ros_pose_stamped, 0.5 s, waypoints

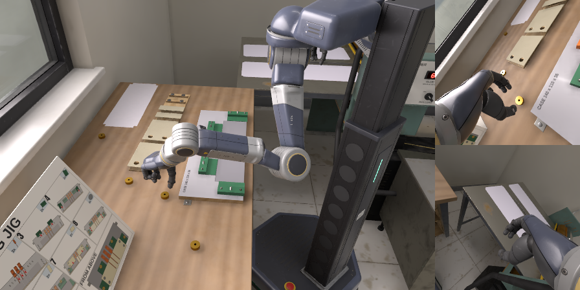R 341 -340 996, -1 0 -100, 94 -34 0, 37, tips 15 21 125, 24 73 126, 6 72 125, -10 41 66, -21 39 59. L 201 570 891, -1 0 -100, -96 -26 1, 39, tips 15 -20 124, 24 -74 125, 6 -74 126, -10 -41 66, -21 -39 60. Base. Camera -470 918 1578, 62 -51 -60, -64 -77 1
right_pose: {position: {x: 0.3411, y: -0.3400, z: 0.9956}, orientation: {x: -0.819, y: -0.574, z: 0.002, w: 0.002}}
right_gripper: {position: 0.0368}
right_thumb: {thumb_x: 0.0154, thumb_y: 0.0207, thumb_z: 0.1246}
right_index: {index_x: 0.0236, index_y: 0.0726, index_z: 0.1256}
right_middle: {middle_x: 0.0059, middle_y: 0.0724, middle_z: 0.1253}
right_ring: {ring_x: -0.0100, ring_y: 0.0405, ring_z: 0.0658}
right_little: {little_x: -0.0213, little_y: 0.0391, little_z: 0.0593}
left_pose: {position: {x: 0.2014, y: 0.5702, z: 0.8914}, orientation: {x: 0.795, y: -0.607, z: -0.002, w: 0.003}}
left_gripper: {position: 0.0391}
left_thumb: {thumb_x: 0.0150, thumb_y: -0.0198, thumb_z: 0.1244}
left_index: {index_x: 0.0241, index_y: -0.0740, index_z: 0.1251}
left_middle: {middle_x: 0.0064, middle_y: -0.0739, middle_z: 0.1255}
left_ring: {ring_x: -0.0096, ring_y: -0.0405, ring_z: 0.0664}
left_little: {little_x: -0.0209, little_y: -0.0387, little_z: 0.0599}
base: {forward: 0.0000, left: 0.0000, turn_left: 0.000}

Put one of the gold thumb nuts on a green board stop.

right_pose: {position: {x: 0.3410, y: -0.3399, z: 0.9956}, orientation: {x: -0.819, y: -0.574, z: 0.002, w: 0.002}}
right_gripper: {position: 0.0369}
right_thumb: {thumb_x: 0.0151, thumb_y: 0.0203, thumb_z: 0.1247}
right_index: {index_x: 0.0234, index_y: 0.0718, index_z: 0.1256}
right_middle: {middle_x: 0.0058, middle_y: 0.0721, middle_z: 0.1254}
right_ring: {ring_x: -0.0100, ring_y: 0.0407, ring_z: 0.0661}
right_little: {little_x: -0.0210, little_y: 0.0391, little_z: 0.0592}
left_pose: {position: {x: 0.2012, y: 0.5685, z: 0.8364}, orientation: {x: 0.792, y: -0.610, z: 0.001, w: 0.001}}
left_gripper: {position: 0.0396}
left_thumb: {thumb_x: 0.0152, thumb_y: -0.0193, thumb_z: 0.1244}
left_middle: {middle_x: 0.0065, middle_y: -0.0741, middle_z: 0.1255}
left_ring: {ring_x: -0.0096, ring_y: -0.0406, ring_z: 0.0659}
left_little: {little_x: -0.0206, little_y: -0.0386, little_z: 0.0600}
